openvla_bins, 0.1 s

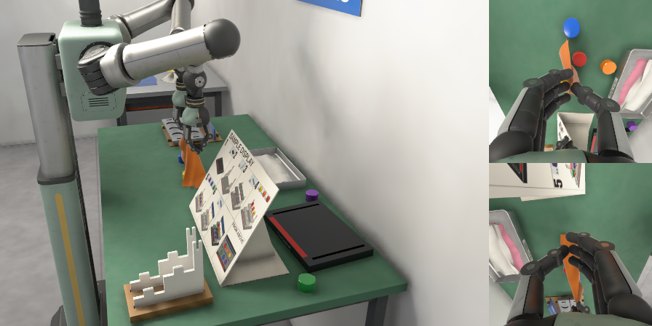R -159 -54 1552, -1 91 42, -96 11 -25, 0, tips 0 -11 144, 23 2 146, 0 5 147, -23 2 146. L -218 -136 1722, 0 90 43, 96 -12 25, 0, tips 0 9 143, 23 -5 145, 0 -8 146, -23 -5 145. Base. Camera 1617, 1 -90 -43

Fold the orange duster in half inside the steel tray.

128 128 128 128 128 128 1 128 129 127 128 127 128 128 128 128 128 127 128 128 128 128 128 128 128 0 128 128 128 128 128 128 128 128 128 128 128 128 128 128 128
